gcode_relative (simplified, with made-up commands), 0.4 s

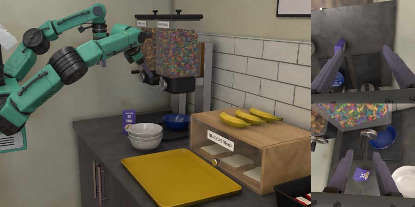R 620 -28 298, 61 41 -68, 5 -88 -48, 40. L 496 215 307, 0 0 -100, 0 100 0, 80. Camera 43 -1317 522, 42 87 -25, 90 -43 0

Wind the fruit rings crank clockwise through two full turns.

T1 G91 G1 X12.1 Y4.6 Z-6.9 A1.0 B0.6 C-0.9 S39.9
T2 G91 G1 X0.4 Y0.1 Z-0.2
